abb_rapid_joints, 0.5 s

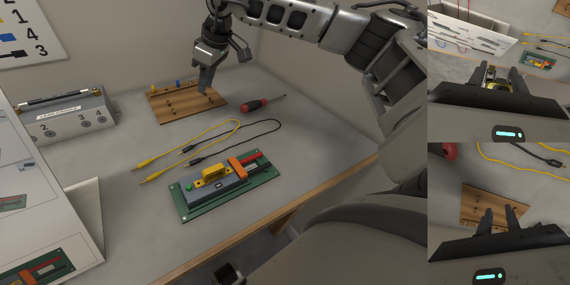R joints 92 52 -83 90 -89 84 5, 526 -255 106, 20 14 -97, -55 83 1, 28. L joints 153 27 -117 92 -36 98 -125, 354 119 342, 0 0 -100, 0 -100 0, 50. Torso joints 342. Base. Head -30 47. Camera 109 -40 374, 59 -34 -73, -50 -86 0
T_ROB_R: MoveAbsJ [92.2,52.1,-83.3,90.1,-89.4,84.3,4.7], vmax, fine, tool0;
T_ROB_R: g_MoveTo 27.8;
T_ROB_L: MoveAbsJ [153.2,27.4,-116.7,91.9,-36.3,97.8,-125.3], vmax, fine, tool0;
T_ROB_L: g_MoveTo 50.1;
Set_torso [341.6];
Set_base [0.0,0.0,0.0];
Set_head [-30.3,47.1];

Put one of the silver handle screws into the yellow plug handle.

T_ROB_R: MoveAbsJ [91.3,37.2,-83.0,54.6,-97.3,75.6,10.5], vmax, fine, tool0;
T_ROB_L: MoveAbsJ [153.3,27.4,-116.7,91.8,-36.3,97.9,-125.3], vmax, fine, tool0;
Set_base [-0.1,0.0,0.0];
Set_head [-30.3,47.0];
